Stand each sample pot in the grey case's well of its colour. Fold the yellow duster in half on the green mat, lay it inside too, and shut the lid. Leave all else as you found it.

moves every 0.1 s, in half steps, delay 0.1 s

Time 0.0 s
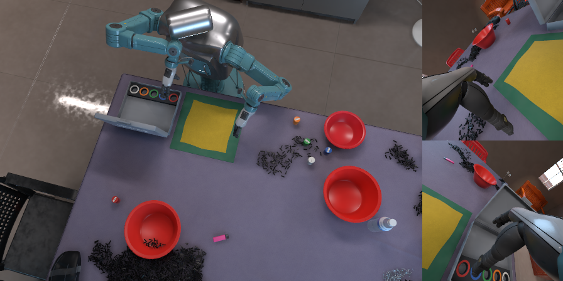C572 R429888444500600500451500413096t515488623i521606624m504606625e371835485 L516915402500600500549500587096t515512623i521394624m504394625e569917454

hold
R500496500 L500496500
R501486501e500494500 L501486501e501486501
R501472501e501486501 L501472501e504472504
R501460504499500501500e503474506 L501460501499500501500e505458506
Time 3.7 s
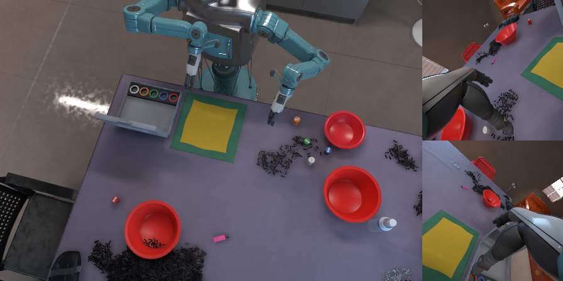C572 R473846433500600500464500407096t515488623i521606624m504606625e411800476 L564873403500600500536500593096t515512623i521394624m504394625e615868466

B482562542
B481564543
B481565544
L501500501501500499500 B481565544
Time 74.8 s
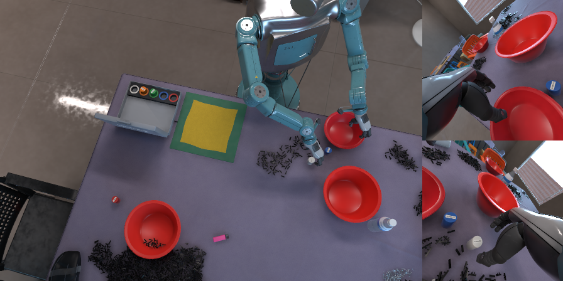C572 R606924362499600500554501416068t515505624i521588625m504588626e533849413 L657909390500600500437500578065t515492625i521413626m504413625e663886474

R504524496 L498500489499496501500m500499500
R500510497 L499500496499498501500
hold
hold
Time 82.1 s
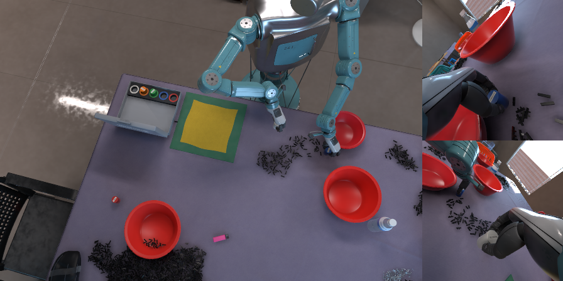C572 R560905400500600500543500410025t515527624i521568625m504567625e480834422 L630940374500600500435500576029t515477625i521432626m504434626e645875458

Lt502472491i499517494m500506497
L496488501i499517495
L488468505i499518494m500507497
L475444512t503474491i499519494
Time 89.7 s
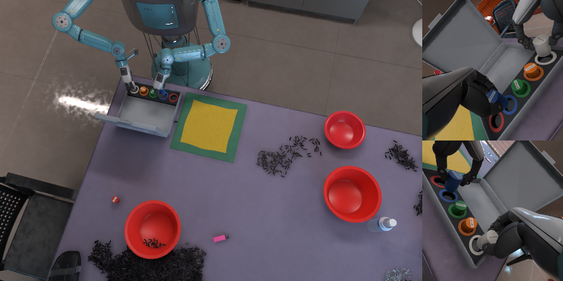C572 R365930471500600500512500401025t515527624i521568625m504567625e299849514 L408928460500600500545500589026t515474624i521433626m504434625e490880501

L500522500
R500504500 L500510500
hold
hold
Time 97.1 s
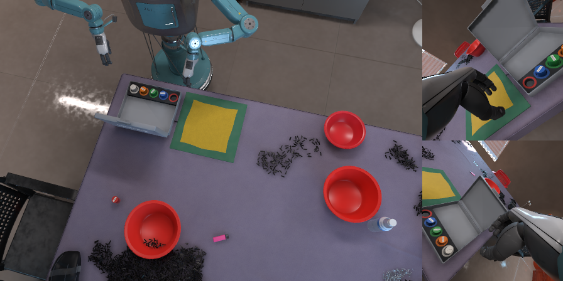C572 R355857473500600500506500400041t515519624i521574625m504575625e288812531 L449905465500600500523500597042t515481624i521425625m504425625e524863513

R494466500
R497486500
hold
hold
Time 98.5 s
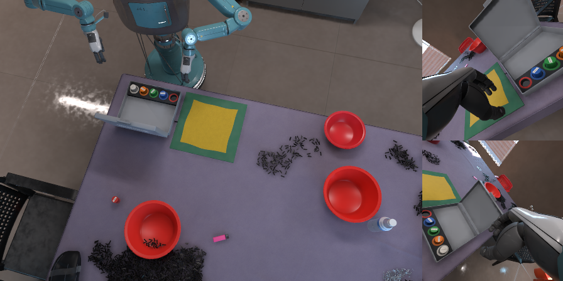C572 R350852469500600500516500401041t515519624i521574625m504575625e276810519 L444905472500600500512500599042t515481624i521425625m504425625e512863530

B497456541
B497452545
B497448548
B497445551
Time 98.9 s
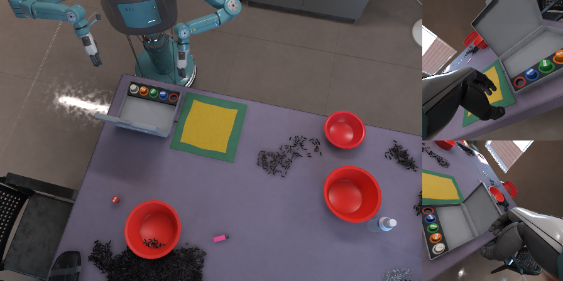C572 R345852465500600500529500404041t515519624i521574625m504575625e264810504 L438905480500600500499500600042t515481624i521425625m504425625e497863547

B497442554
B497438557
B497436559
B497434561
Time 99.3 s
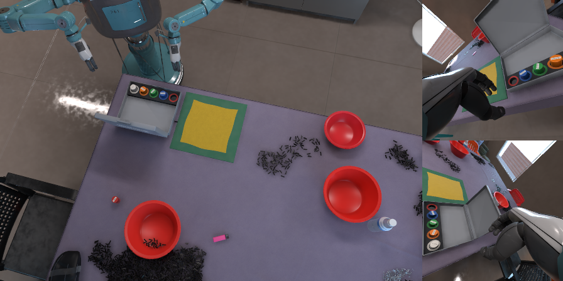C572 R338852458500600500545500411041t515519624i521574625m504575625e252810482 L428905488500600500482500598042t515481624i521425625m504425625e474863565

B497432563
B497430564
B497429565
B497428566
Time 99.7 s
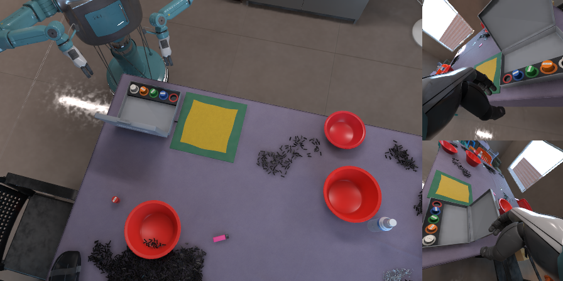C572 R333852449500600500562500421041t515519624i521574625m504575625e244810455 L415905496500600500463500593042t515481624i521425625m504425625e445863581

B497428567
B497428567
B497428567
B497428567
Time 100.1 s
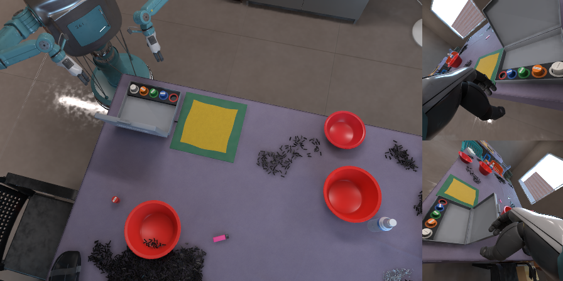C572 R329852438500600500577500436041t515519624i521574625m504575625e241810426 L400905502500600500445500583042t515481624i521425625m504425625e411863590

B497429566
B497430564
B497431563
B497433561
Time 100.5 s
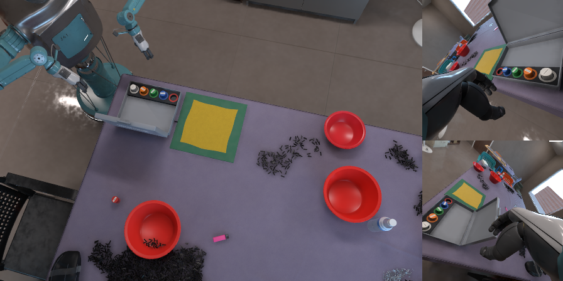C572 R328852427500600500588500453041t515519624i521574625m504575625e244810397 L384905503500600500429500570042t515481624i521425625m504425625e377863593

B497436559
B497439557
B497441555
B497444552
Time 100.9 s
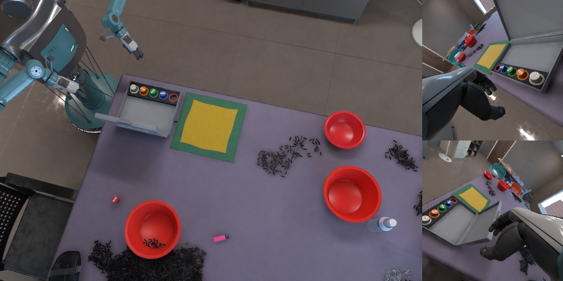C572 R329852417500600500595500470041t515519624i521574625m504575625e251810373 L370905502500600500417500556042t515481624i521425625m504425625e348863589

B497448548
B497452545
B497455542
B497459538
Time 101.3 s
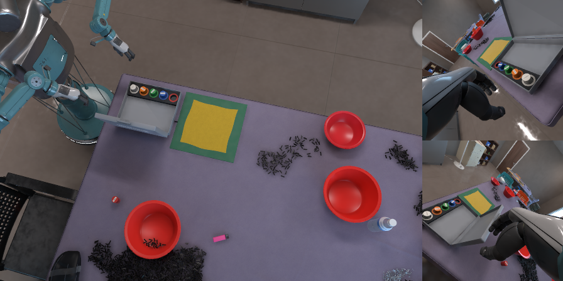C572 R331852409500600500599500484041t515519624i521574625m504575625e260810355 L359905500500600500410500543042t515481624i521425625m504425625e325863583

B497463533
B498468529
B498473526
B498478521
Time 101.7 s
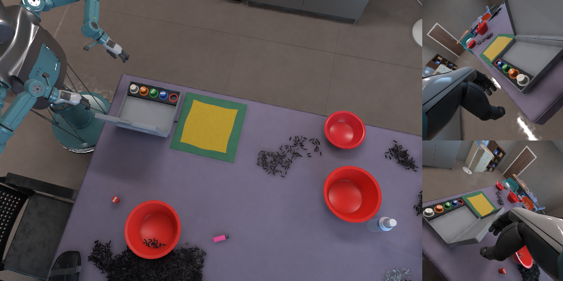C572 R333852404500600500600500494041t515519624i521574625m504575625e268810344 L351905497500600500406500534042t515481624i521425625m504425625e311863576

B498482516
B499487512
B499492508
hold
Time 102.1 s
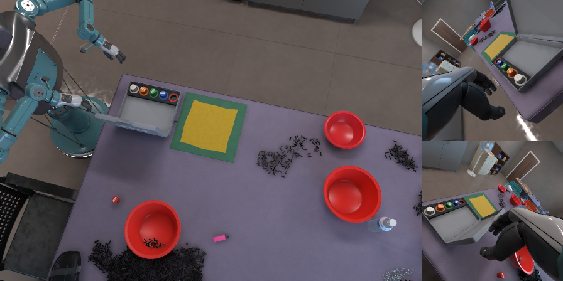C572 R334852402500600500600500499041t515519624i521574625m504575625e271810339 L348905495500600500404500529042t515481624i521425625m504425625e305863573

hold
hold
hold
hold
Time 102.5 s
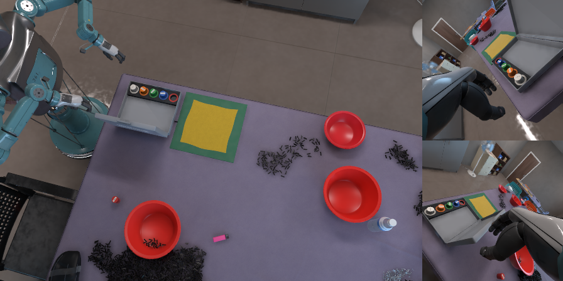C572 R334852402500600500600500499041t515519624i521574625m504575625e271810339 L348905496500600500404500529042t515481624i521425625m504425625e305863574

R504512480500504500500t500495500i500506500m500505500
R509526459500508500500t500489500i500511500m500510500
R514540438500510500500t500487500i500513500m500512500
R517550424500514500500
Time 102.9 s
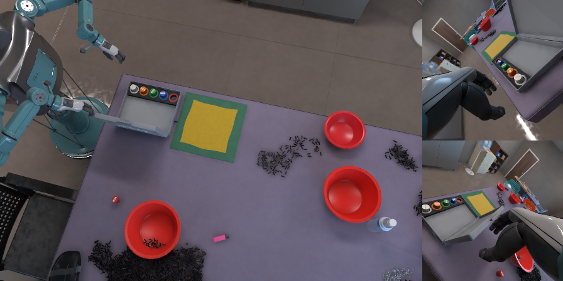C572 R335857394500600500600500495059t515510624i521584626m504584625e267815336 L348905495500600500404500529042t515481624i521425625m504425625e304863573

R519556414500516500500
R519556412500516500500
R519556412500516500500
R519558412499516499500
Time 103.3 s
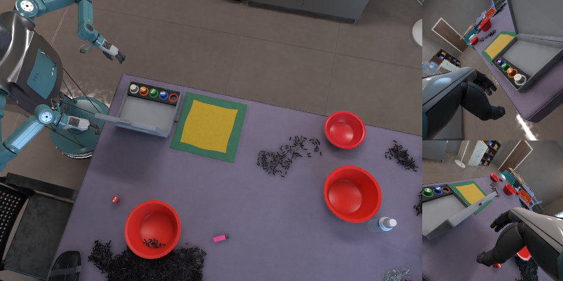C572 R339869376500600500599501483068t515505624i521588626m504588625e260823331 L348905495500600500404500529042t515481624i521425625m504425625e304863573

R519558412499516499500
R519556412500516500500e479520492
R519556412500516500500e485514495
R519556412499516499500e489514497
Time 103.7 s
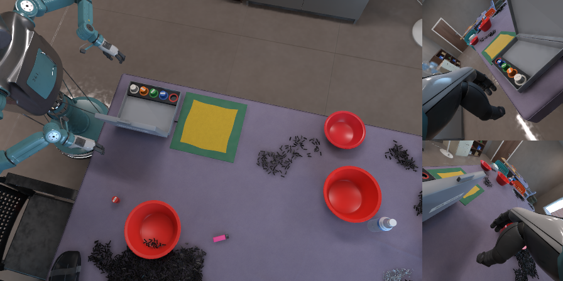C572 R343881357499600500596501471068t515505624i521588626m504588625e255828330 L348905495500600500404500529042t515481624i521425625m504425625e304864573

R519558412499518499500
R519558412499518499500
R519558414500516500500
R519558414500514500500
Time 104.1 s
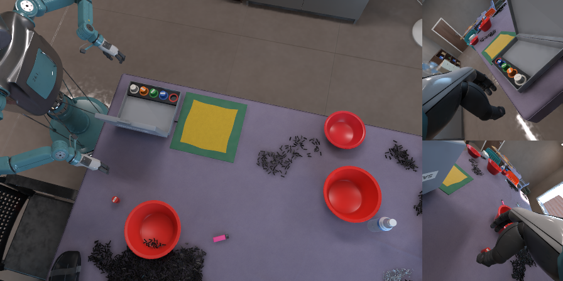C572 R347894338499600500592501460068t515505624i521588626m504588625e255831330 L348905495500600500404500529042t515481624i521425625m504425625e304863573

R517564419499514499500
R517570424499514499500
R517578433499510499500
R515584440499508499500
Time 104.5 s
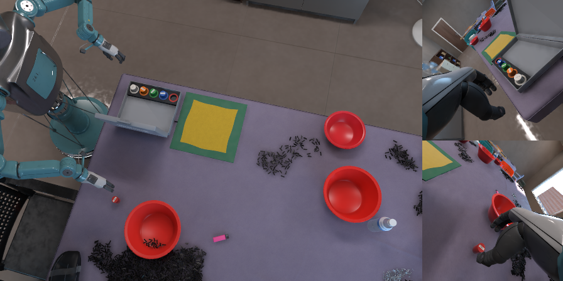C572 R351909321499600500587501452068t515505624i521588626m504588625e261836331 L348905495500600500404500529042t515481624i521425625m504425625e304863573

R512588451499506499500e542528516
R509584462500504500500e542530519
R507566475e532528517
R503546486e522522512
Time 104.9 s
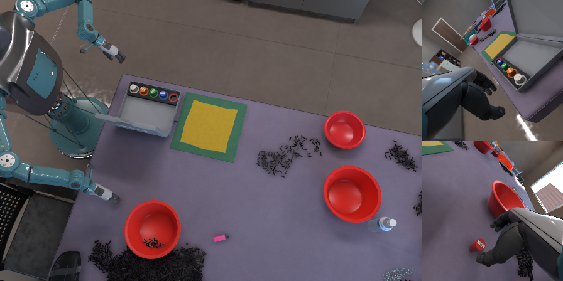C572 R353926313499600500586501449068t515505624i521588626m504588625e269842334 L348905495500600500404500529042t515481624i521425625m504425625e304863573

R503524494
R501510499
hold
hold
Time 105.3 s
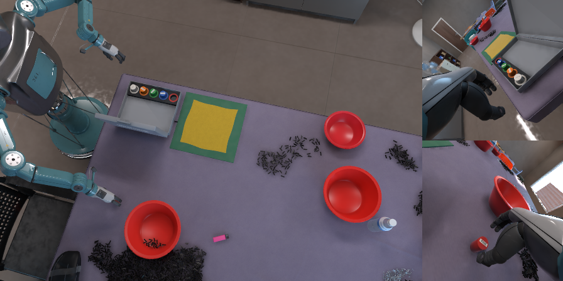C572 R353929312500600500586500449068t515505624i521588626m504588625e271844335 L348905495500600500404500529042t515481624i521425625m504425625e304863573

R500516500t500504500i500498500m500497500
R500532500500500497500t500506500i500492500m500495500
R501538501t500506500i500490500
R503536500t500505500i500496500m500495500
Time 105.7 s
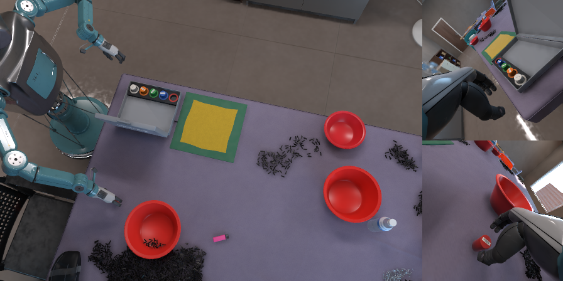C572 R353934312501600500586500449058t515510624i521582626m504584625e272846337 L348905495500600500404500529042t515481624i521425625m504425625e304863573

R501532499t500504500i500497500m500495500
R500528500t500499500i500499500m500499500
R500518500t500508500i500493500m500498500
Rt500501500i500499500m500498500
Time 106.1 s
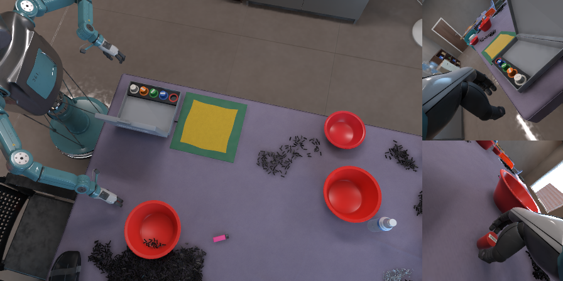C572 R353940312501600500586500449052t515513624i521578626m504581625e275850339 L348905495500600500404500529042t515481624i521425625m504425625e304863573

Rt500507500i500496500m500497500
Rt500499500i500502500m500499500
Rt500502500i500496500m500498500
Rt500506500i500492500m500493500
Rt500511500i500488500m500488500
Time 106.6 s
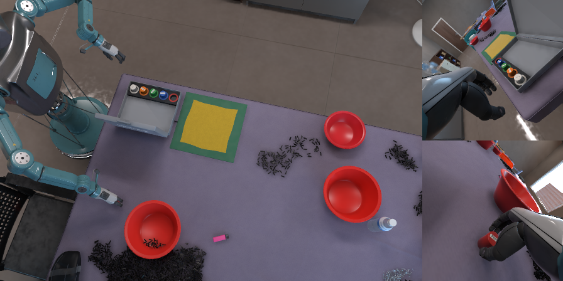C572 R353940312501600500586499449044t515517624i521575626m504578625e275850339 L348905495500600500404500529042t515481624i521425625m504425625e304863573

Rt500511500i500494500m500488500
Rt500504500i500495500m500495500
Rt500500499m500500499
Rt501513496i500489497m500496498
